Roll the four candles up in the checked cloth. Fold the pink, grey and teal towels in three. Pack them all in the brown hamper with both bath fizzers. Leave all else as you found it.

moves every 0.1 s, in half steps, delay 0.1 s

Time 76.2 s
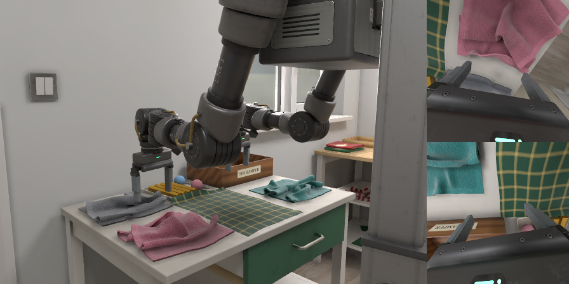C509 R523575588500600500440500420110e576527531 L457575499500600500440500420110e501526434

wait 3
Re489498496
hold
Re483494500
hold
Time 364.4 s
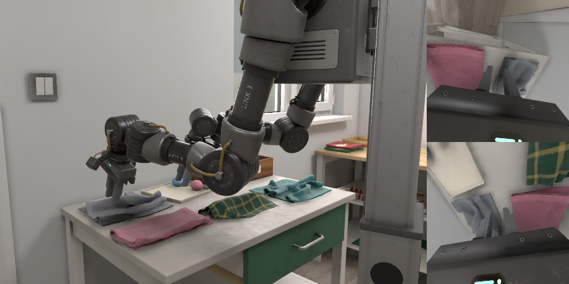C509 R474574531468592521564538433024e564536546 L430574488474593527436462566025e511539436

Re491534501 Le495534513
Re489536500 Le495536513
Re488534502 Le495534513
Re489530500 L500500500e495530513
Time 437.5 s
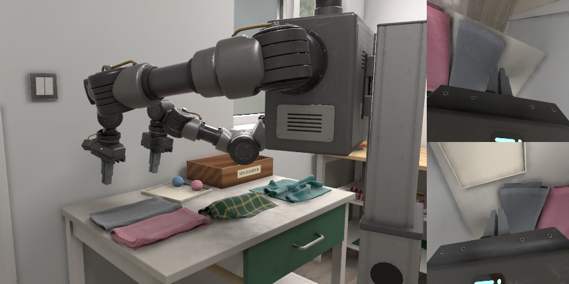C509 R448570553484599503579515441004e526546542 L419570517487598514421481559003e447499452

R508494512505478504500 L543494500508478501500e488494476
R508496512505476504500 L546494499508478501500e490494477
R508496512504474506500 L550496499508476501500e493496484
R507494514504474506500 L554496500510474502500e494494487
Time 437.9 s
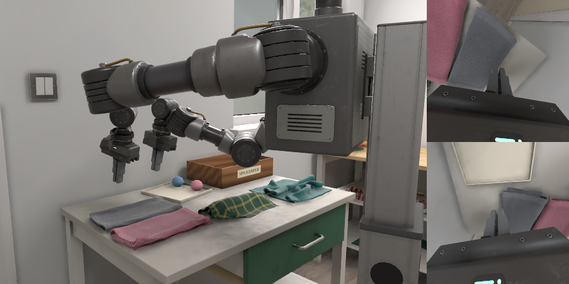C509 R449569555480598503588519456004e528548543 L428569517482597517414477545003e444498447

R509496515504472506500 L559498498510472502500
R509498515506468507500 L562496497510470502500
R509498515506466507500 L565498498510468502500e501494507
R511498515506466507500 L569498500512466503500e502476516
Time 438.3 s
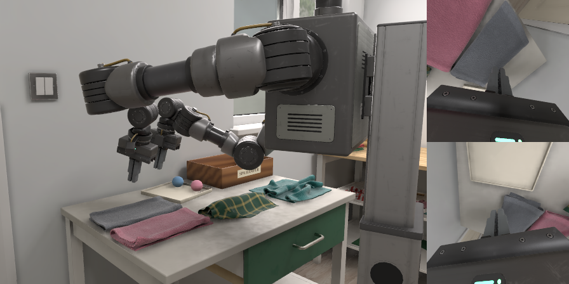C509 R451568558475597501594524476004e530551543 L440568516477595519407473524003e444498445

R512498518505464509500 L572496499512464503500e508472529
R512498518505464509500 L570496498512466503500e510470534
R510500513506470507500 L559498498510472502500e513466538
R505498509505480504500 L539500499508478501500e510466530
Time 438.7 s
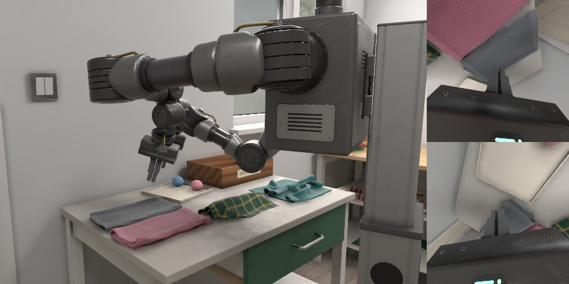C509 R453568562470595498595530501004e533553541 L454567516469593521405469499003e445493450

R503500503502490501500 L520500497
hold
R498500499500500500500
hold
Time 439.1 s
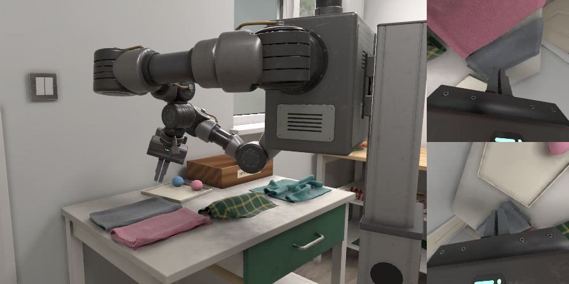C509 R454568562469595497595531508004e533554540 L458567516468592522405469492003e447489454

hold
B500500497
B500500488
B500500477
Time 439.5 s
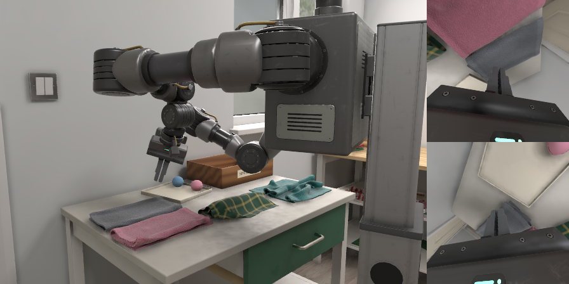C509 R454568563469595497595531508004e534554540 L458567516468592522405469492003e447489454

R503500503 L501500503 B500500465
L502500505 B500500456
B500500446
R502500501 B500500439
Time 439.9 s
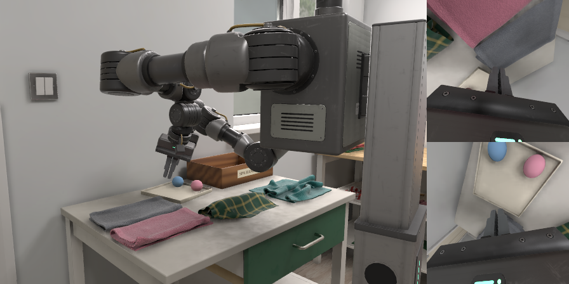C509 R466568576469595501595531497004e541554544 L465568529471592525405469502003e447489467

R502500501 L502498501 B500500432
B500500426
B500500422
R502498501 L502500501 B500500419
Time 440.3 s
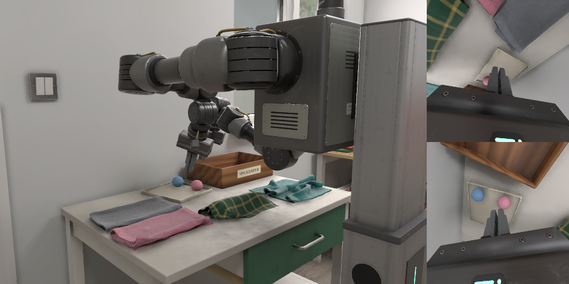C509 R492568597470595507593531478004e558554550 L481567551476592531407469522003e451489493

B500500419
R503498499 B500500419
Re506502507 B500500420
B500500424
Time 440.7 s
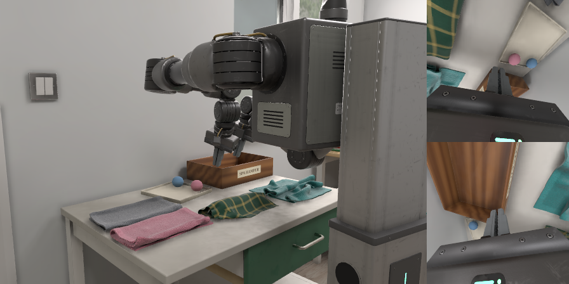C509 R527568614472595514585531457004e580554552 L506568572484592535415469543003e462489523

B500500428
R498500499 B500500435
B500500442
B500500452
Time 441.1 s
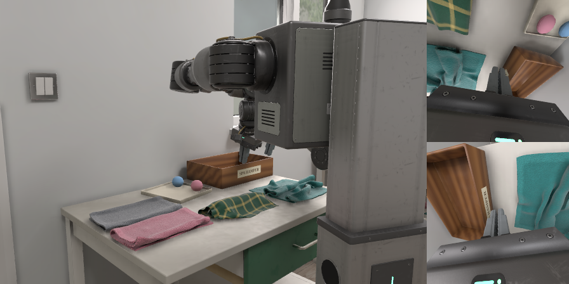C509 R560568621476595519574531440004e600554551 L530568585492592538426469560003e478489546

L496500499 B500500461
B500500470
R498500499 B500500481
R496498500
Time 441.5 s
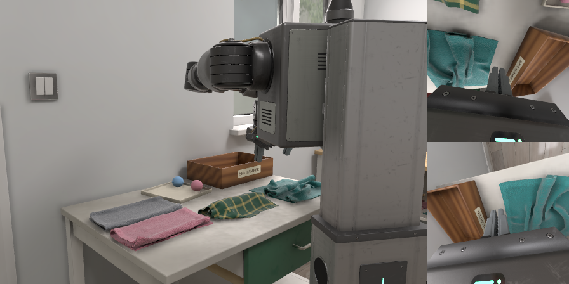C509 R577568622478595522567531433004e611554548 L544568589496592538433469567003e489489558

L496500499
hold
hold
hold
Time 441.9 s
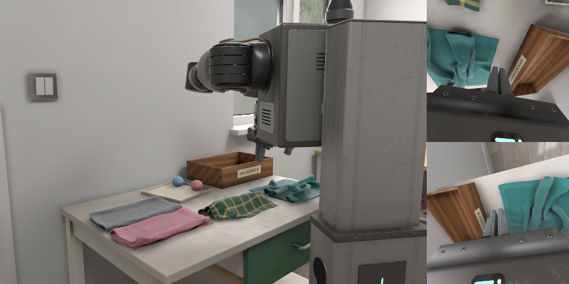C509 R577567622478595522567531432004e612554547 L544568590496592539433469568003e490489559

hold
R503516499498500499500 L503516499496500500500e508498501
R505536498495500496500 L505536498490498503500e519494506
R510558496494500493500 L507556499484498502500e530498506
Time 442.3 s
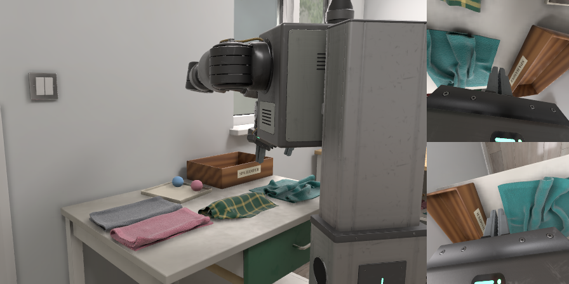C509 R577570622479595521567530432004e612554547 L544570589496593537433470568003e490489559

R512568496492502493500 L512568498481496503500e542498508
R510572496492502493500 L510570497479496504500e546504508
R507566499492500493500 L507564499481498505500
R504564495492500493500 L503562497481498503500
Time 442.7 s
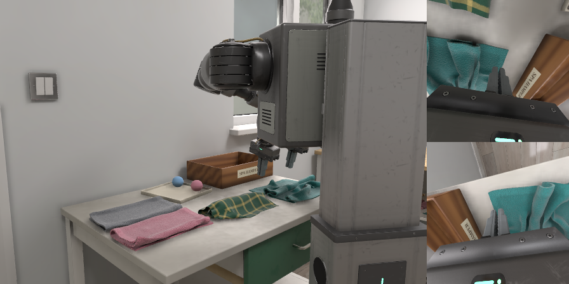C509 R580583622484597516568523430004e613557545 L546583589492597524432477570003e498489561

R501560496494500493500 L502562494481496503500
R501552498496500494500 L501552498486498503500
R503540499497500497500 L503540499490500503500
R501524498 L501524498
